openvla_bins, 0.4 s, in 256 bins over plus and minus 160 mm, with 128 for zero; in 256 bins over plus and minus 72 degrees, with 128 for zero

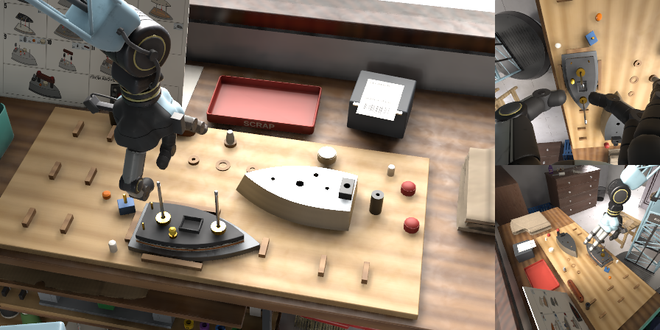R -154 19 1279, 3 71 71, 37 -67 65, 35, tips 0 -30 158, 30 124 157, 0 28 161, -30 124 157. Base. Camera 1088, -2 -71 -71

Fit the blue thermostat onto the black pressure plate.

88 135 190 127 96 97 59 128 128 128 128 128 128 128 128 128 128 128 128 128 128 128
